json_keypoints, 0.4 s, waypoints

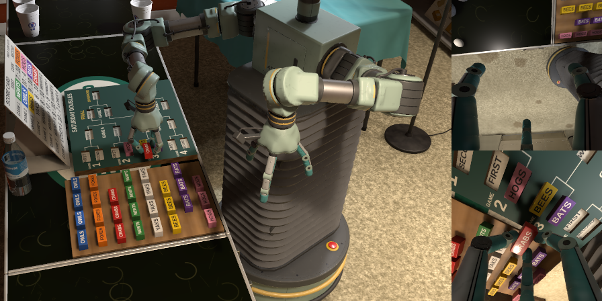R 487 -166 773, -1 4 -100, -91 42 3, 28, tips 0 -24 146, 17 11 146, -18 11 145. L 496 365 1043, 0 0 -100, 0 -100 0, 142, tips 0 82 147, 71 -41 147, -71 -41 147. Base. Camera 1267 1038 1928, -52 -57 -63, -76 65 5
{"right": {"points": [488.1, -171.1, 893.4, 508.4, -176.1, 772.8, 465.2, -156.3, 774.1], "thumb": [0.0, -24.3, 146.4], "index": [16.8, 11.1, 145.5], "middle": [-17.5, 11.3, 145.2]}, "left": {"points": [496.2, 364.8, 1163.1, 496.0, 283.7, 1043.2, 495.9, 445.8, 1043.1], "thumb": [0.0, 82.0, 146.6], "index": [71.1, -41.0, 146.5], "middle": [-71.1, -41.1, 146.5]}, "base": [0.0, 0.0, 0.000]}

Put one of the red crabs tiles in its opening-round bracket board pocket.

{"right": {"points": [383.7, -180.8, 891.6, 392.5, -177.9, 770.9, 364.1, -164.9, 773.2], "thumb": [0.0, -17.0, 143.6], "index": [13.8, 8.1, 143.6], "middle": [-13.6, 8.3, 143.3]}, "left": {"points": [496.0, 364.5, 1163.3, 495.9, 283.6, 1043.2, 495.8, 445.7, 1043.4]}, "base": [0.1, 0.1, 0.000]}
